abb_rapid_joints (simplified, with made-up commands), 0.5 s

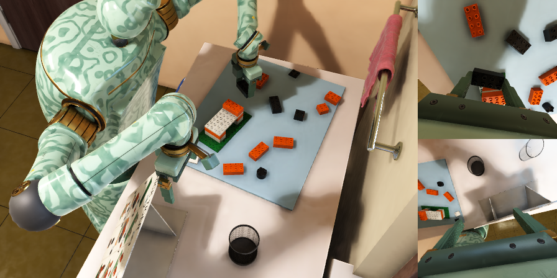R joints 159 55 -107 111 -101 130 -171, 442 -266 1051, 0 0 -100, 0 -100 0, 110. L joints 121 66 -112 135 115 -95 -31, 415 264 785, 0 0 -100, 79 -61 0, 63. Torso joints 153. Base. Camera 701 -678 1868, -24 53 -82, 92 38 -2
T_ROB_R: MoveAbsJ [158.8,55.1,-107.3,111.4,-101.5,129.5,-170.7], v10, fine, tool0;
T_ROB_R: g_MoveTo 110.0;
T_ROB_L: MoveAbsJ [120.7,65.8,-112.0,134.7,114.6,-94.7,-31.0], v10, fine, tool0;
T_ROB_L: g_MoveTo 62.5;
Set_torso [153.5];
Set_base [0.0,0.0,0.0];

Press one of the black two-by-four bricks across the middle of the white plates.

T_ROB_R: MoveAbsJ [158.7,55.1,-107.3,111.4,-101.5,129.5,-170.7], v10, fine, tool0;
T_ROB_L: MoveAbsJ [123.2,43.7,-111.3,137.1,115.7,-89.3,9.8], v300, fine, tool0;
T_ROB_L: g_MoveTo 52.7;
Set_base [0.1,0.0,0.0];
